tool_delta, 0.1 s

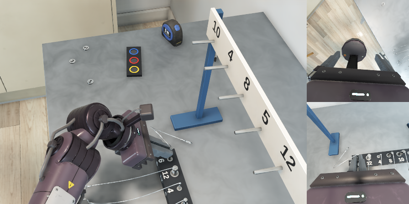R 40 684 422, 71 69 15, 20 1 -98, 5. L -377 503 548, 0 100 0, 89 0 -45, 110. Camera 754, 1 77 63, 100 -2 0

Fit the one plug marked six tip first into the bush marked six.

R497500503500500500495 L500500500500500500500
